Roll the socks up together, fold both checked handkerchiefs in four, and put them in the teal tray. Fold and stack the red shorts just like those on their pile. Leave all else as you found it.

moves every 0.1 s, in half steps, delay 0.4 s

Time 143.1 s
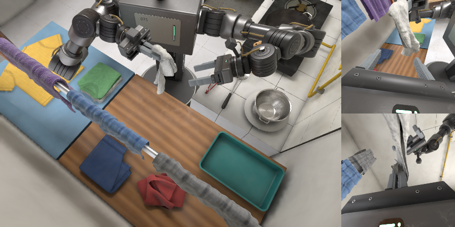C568 R492632351582495442557497582004e391675374 L517648343409540506523540589089e624652381

R497494497507500491500 L502514492541496510500
R497496497507500491500 L504512493543496510500
R499496498507500491500 L504514495543496510500
R499496498506498493500 L504514495541496508500
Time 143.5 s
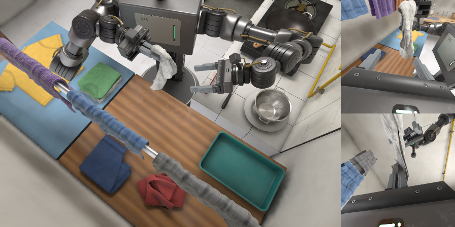C568 R492631351581493442557491581004e391675374 L518650342406531513519515597089e625658380

R497494497506498493500 L501514498540496505500e504520501
R497496497506500493500 L498514501541498501500e504512501
R498496499504500495500 L495510503531500500500e502510499
L498506501516500501500
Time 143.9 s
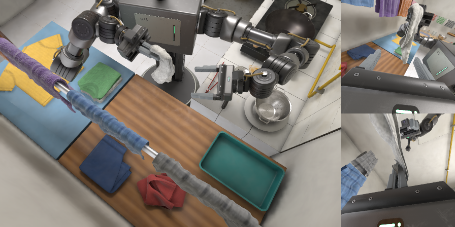C568 R491630350581492442556484581004e391676374 L519653341404521518516488598089e626665379

hold
hold
hold
hold
